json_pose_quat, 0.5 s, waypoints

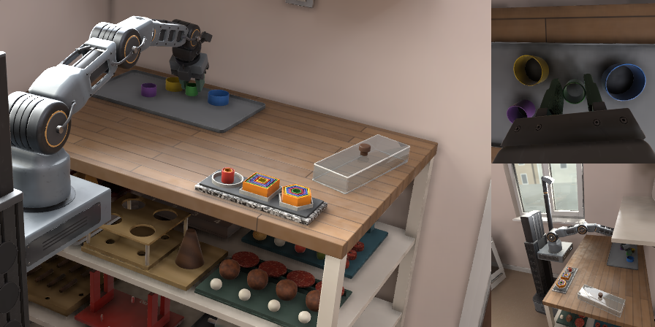R 780 73 47, 46 10 -88, 20 -98 0, 36. Base. Camera -1087 -1094 827, 80 42 -42, 49 -87 7
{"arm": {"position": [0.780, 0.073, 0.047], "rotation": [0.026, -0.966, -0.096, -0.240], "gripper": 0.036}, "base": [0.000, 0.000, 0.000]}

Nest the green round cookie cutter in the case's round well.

{"arm": {"position": [0.736, 0.034, 0.095], "rotation": [0.026, -0.966, -0.097, -0.240], "gripper": 0.030}}
